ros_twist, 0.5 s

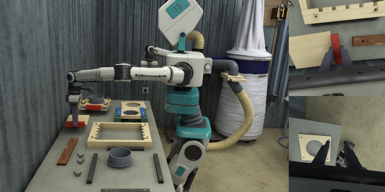R 310 -420 168, 0 0 -100, -98 -22 0, 47. L 606 295 71, 1 0 -100, -27 96 0, 23. Base. Camera 47 1546 608, 14 -95 -27, -99 -16 4

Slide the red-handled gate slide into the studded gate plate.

right_twist: {linear: {x: 0.000, y: 0.000, z: 0.000}, angular: {x: 0.00, y: 0.00, z: 0.00}}
right_gripper: {position: 0.047}
left_twist: {linear: {x: -0.163, y: -0.182, z: 0.059}, angular: {x: 0.00, y: 0.00, z: 1.22}}
left_gripper: {position: 0.000}
cmd_vel: {linear: {x: 0.000, y: 0.000}, angular: {z: 0.000}}
